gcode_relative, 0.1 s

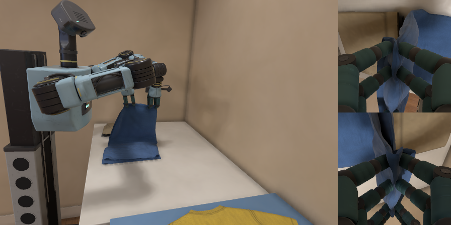R 296 198 237, 17 37 -91, -11 93 36, 3, tips 18 -10 128, 19 10 129, -19 8 128, -19 -7 128. L 417 210 227, -4 36 -93, 10 -93 -36, 3, tips 18 10 128, 19 -9 129, -19 -9 129, -19 8 129. Base. Camera 304 -890 492, 18 95 -26, 98 -17 7

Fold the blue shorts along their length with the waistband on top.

T1 G91 G1 X0.7 Y-6.8 Z-7.0 A0.3 B-0.1 C0.0 S0.0
T2 G91 G1 X0.6 Y-6.7 Z-7.0 A0.1 B0.0 C0.0 S0.0
